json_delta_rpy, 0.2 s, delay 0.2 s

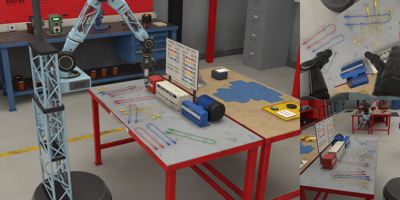R 585 -144 320, 2 1 -100, 55 83 2, 100, tips 0 -67 176, 30 121 160, 0 56 178, -30 121 160. Camera -655 -2411 1222, 45 81 -38, 87 -49 0

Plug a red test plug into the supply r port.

{"arm": {"position": {"x": -1.6, "y": 37.5, "z": -15.1}, "rotation": {"roll": 0.2, "pitch": -0.1, "yaw": -8.3}, "grip": 0.46, "thumb": {"thumb_x": 0.0, "thumb_y": 5.3, "thumb_z": 0.9}, "middle": {"middle_x": 0.0, "middle_y": -6.5, "middle_z": -9.7}}}
